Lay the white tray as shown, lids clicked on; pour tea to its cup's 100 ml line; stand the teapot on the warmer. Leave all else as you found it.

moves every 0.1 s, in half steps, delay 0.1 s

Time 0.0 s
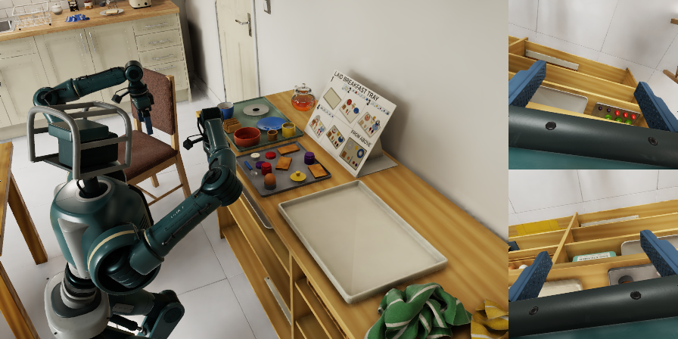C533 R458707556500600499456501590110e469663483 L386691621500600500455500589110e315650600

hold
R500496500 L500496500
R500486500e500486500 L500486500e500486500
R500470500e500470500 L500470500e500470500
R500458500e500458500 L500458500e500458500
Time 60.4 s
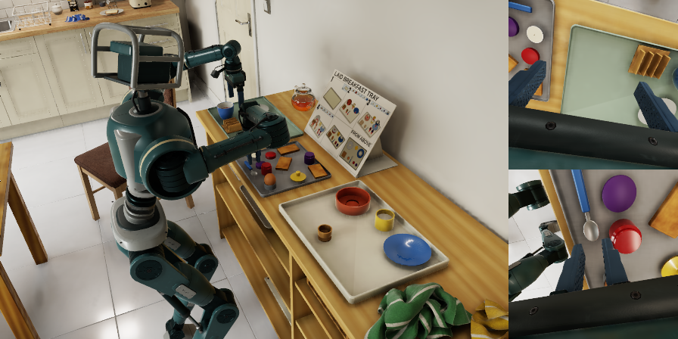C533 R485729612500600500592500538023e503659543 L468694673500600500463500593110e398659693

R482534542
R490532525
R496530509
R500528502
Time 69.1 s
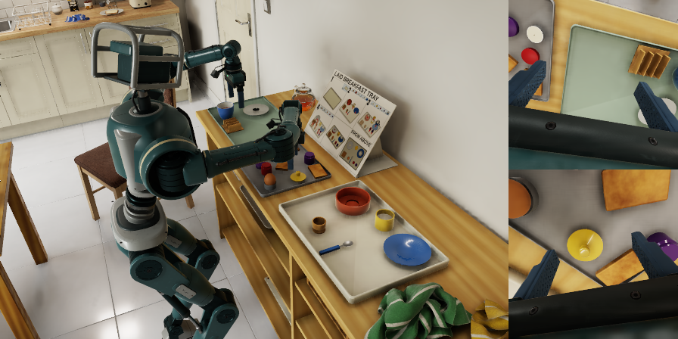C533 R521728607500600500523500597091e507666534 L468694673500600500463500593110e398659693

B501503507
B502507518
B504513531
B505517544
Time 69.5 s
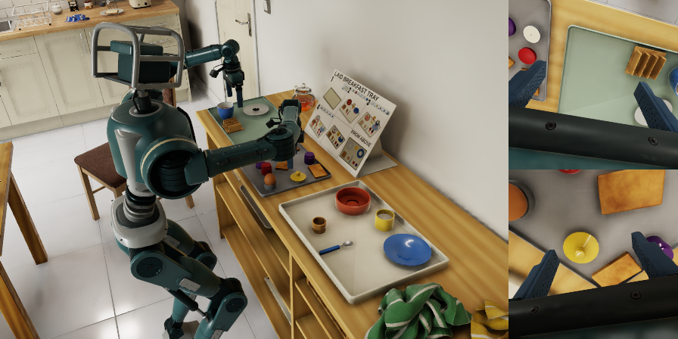C533 R521728611500600500521500598091e508666538 L465694676500600500461500592110e395659694

B506522555
B506525563
B507528569
B507529574
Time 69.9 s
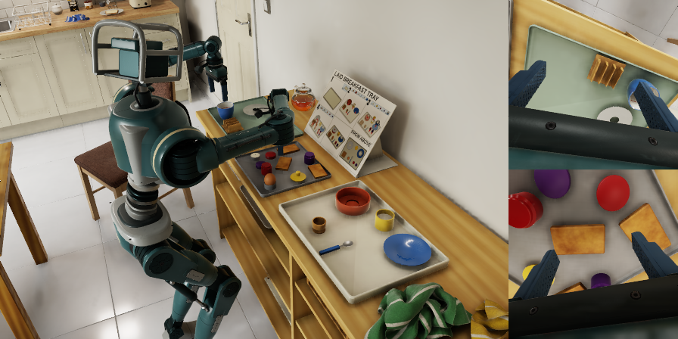C533 R512728634500600500508500600091e508666563 L449694691500600500449500586110e373659700

B508530577
B507530577
B507530575
B507528570
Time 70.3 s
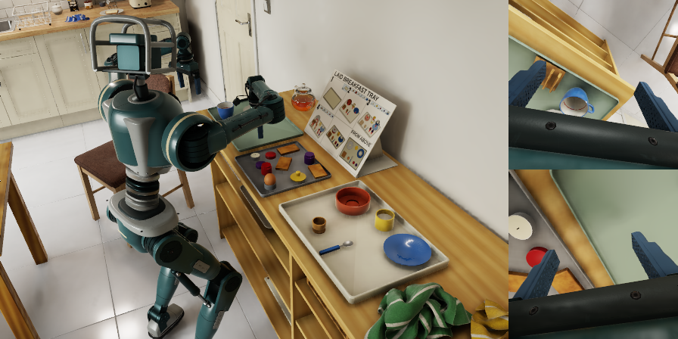C533 R487728673500600500483500599091e502666600 L411694713500600500430500571110e339659703

B507524562
B505521553
B504517543
B503512531
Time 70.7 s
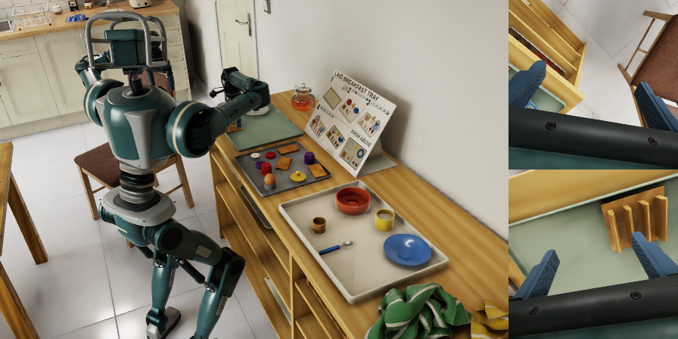C533 R462728698500600500465500594091e490666630 L380694724500600500417500556110e311659700

B502506518
hold
hold
hold
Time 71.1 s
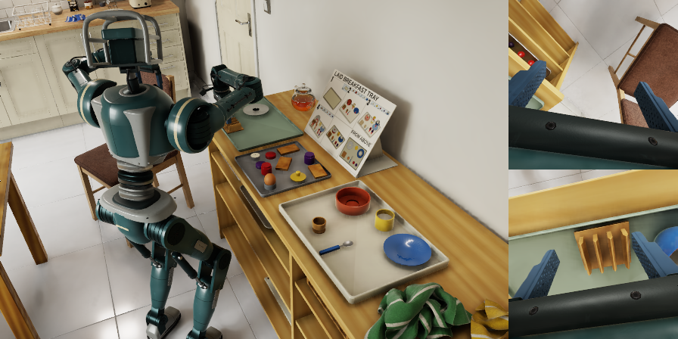C533 R452728705500600500459500591091e485666639 L369694725500600500414500551110e302659698

hold
hold
R514502515500502500495
R530506529
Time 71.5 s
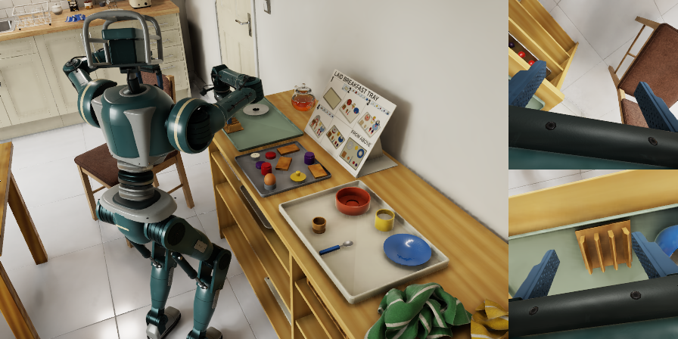C533 R453728705500600500459500591090e485666638 L370694725500600500414500551110e302659698

R533508533500502500500
R528508530500502500500
R517516518
R506530507
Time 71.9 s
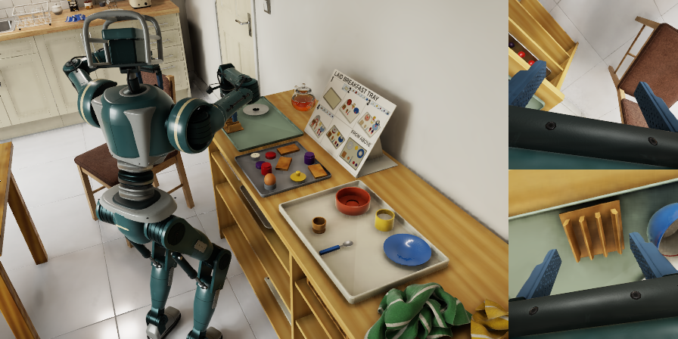C533 R459729712500600500461500592086e482668641 L370694725500600500414500551110e302659698

R500540500
R500540500
R500534500
R500526500
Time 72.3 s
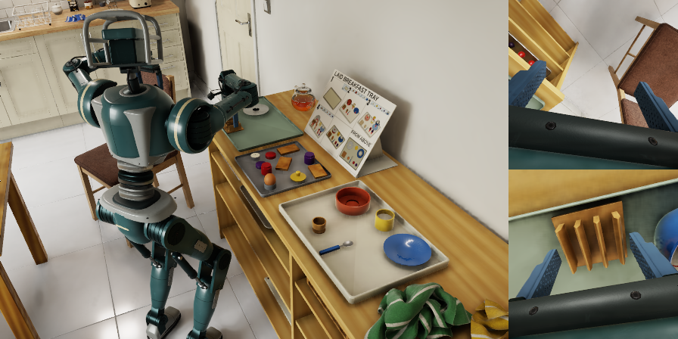C533 R459738712500600500461500592086e481672641 L370694725500600500414500551110e302659698

R500514500
hold
R500500500
R500500500500500500493
hold
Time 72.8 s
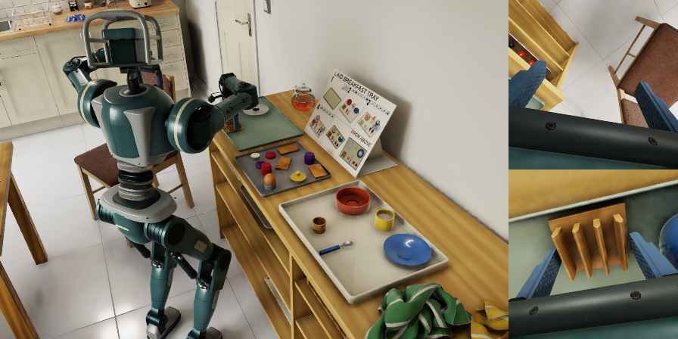C533 R459740712500600500461500592086e480673641 L370694725500600500414500551110e302659698

R500500500500500500493
R500500500500500500493
R500500500500500500493
hold
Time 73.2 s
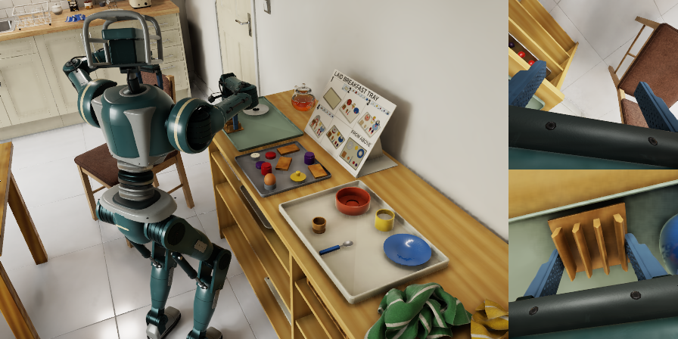C533 R459740712500600500461500592073e480673641 L370694725500600500414500551110e302659698

R500500500500500500493
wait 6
R500486500
R505470495500502500500
R524458471500518500500
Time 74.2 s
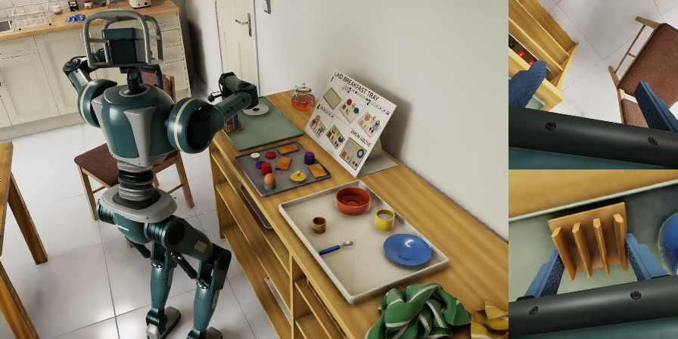C533 R459738712500600500461500592072e480673641 L370694725500600500414500551110e302659698

R548454446500534500500
R561456431500540502500
R564460428499540502500
R564464426498542500500
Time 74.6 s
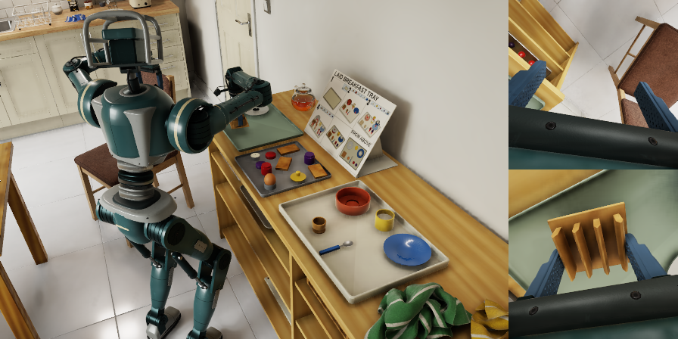C533 R469729701500600501483499599072e493667632 L370694725500600500414500551110e302659698

R566466425498542500500
R567474423498542500500
R566480425498542500500
R556488436498538500500
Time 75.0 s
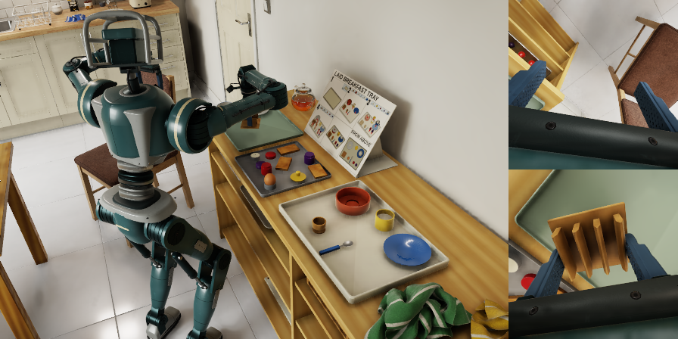C533 R484723685500600500514500599072e507663616 L370694725500600500414500551110e302659698

R543492452500532500500
R524496473500518500500
hold
R500500500
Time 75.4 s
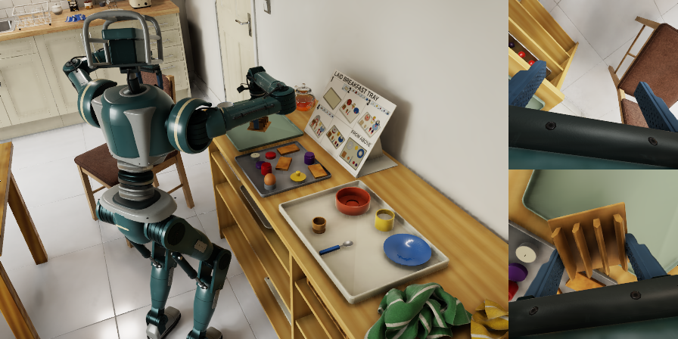C533 R491721676500600500533500594072e513662605 L370694725500600500414500551110e302659698

hold
B500500499
B500499494
B499497485
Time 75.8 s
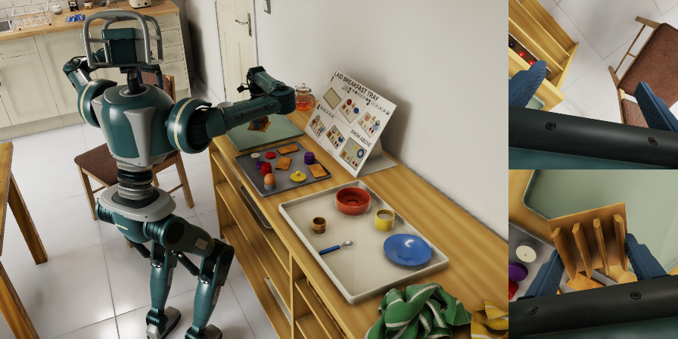C533 R491721676500600500533500594072e513662605 L370694725500600500414500551110e302659698

B499494474
B498492463
B498490453
B497488444
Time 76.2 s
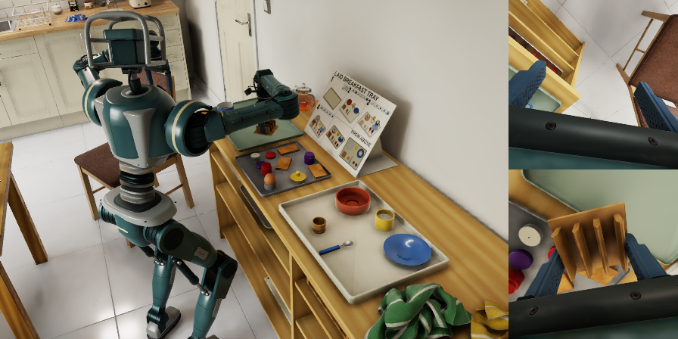C533 R498721667500600500539500592072e515662594 L381694725500600500418500557110e312659702

B497487437
B497486431
B496485426
B496484422
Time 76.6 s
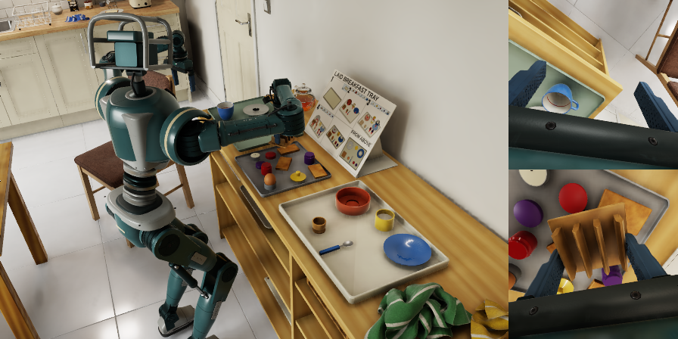C533 R516721637500600500558500582072e517662567 L413694718500600500432500573110e337659710

B496483419
B496483419
B496483421
B496484424
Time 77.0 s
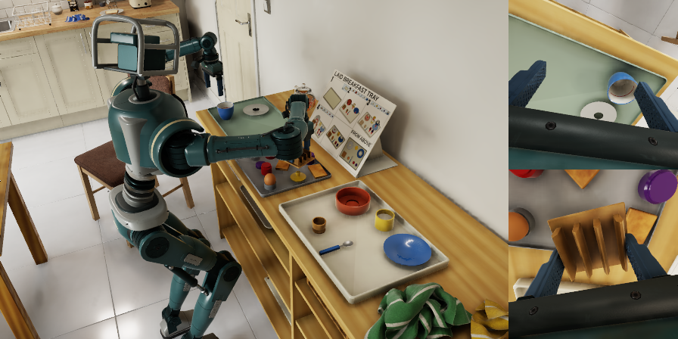C533 R527721604500600500573500568072e512662531 L443694705500600500449500586110e371659713

B496485427
B496487433
B497488440
B498489449
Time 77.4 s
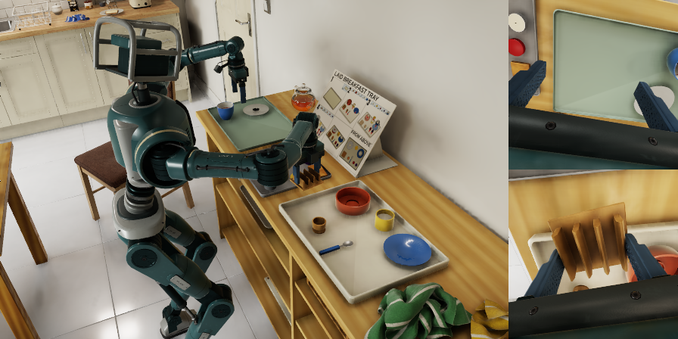C533 R530721565500600500587500549072e501662500 L473694683500600500471500596110e402659709

B498491458
R500500500 B498494468
B499496478
B500498489
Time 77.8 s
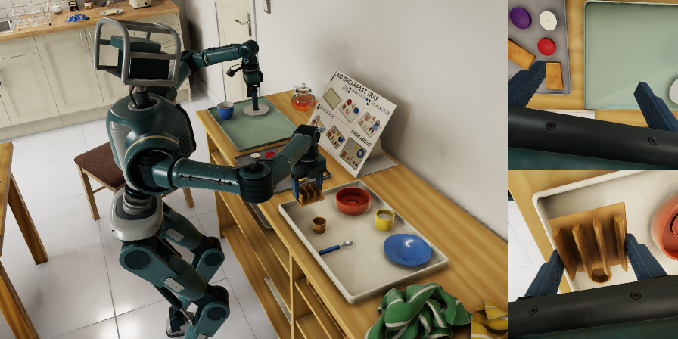C533 R529721546500600500592500538072e490662484 L485694670500600500482500598110e419659703

hold
hold
hold
hold
